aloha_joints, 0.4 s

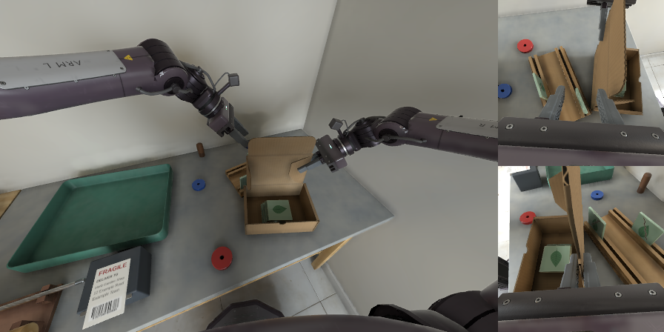R joints -39 115 24 101 -24 55 -121, 495 -234 162, 5 79 -61, 100 -5 2, 7. L joints 122 21 -116 82 -35 46 83, 560 -55 253, -2 -62 -78, -100 6 -2, 48. Torso joints 660. Base. Camera 137 -12 554, 70 -9 -71, -13 -99 0
[2.134, 0.371, -2.021, 1.423, -0.616, 0.806, 1.441, 0.43, -0.675, 2.011, 0.424, 1.770, -0.416, 0.954, -2.117, 0.06, 0.660, 0.000, 0.000, 0.000]

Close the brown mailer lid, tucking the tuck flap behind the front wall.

[2.223, 0.050, -2.028, 1.197, -0.713, 0.899, 1.542, 0.43, -0.673, 2.010, 0.424, 1.772, -0.418, 0.949, -2.116, 0.00, 0.659, 0.000, 0.000, 0.000]
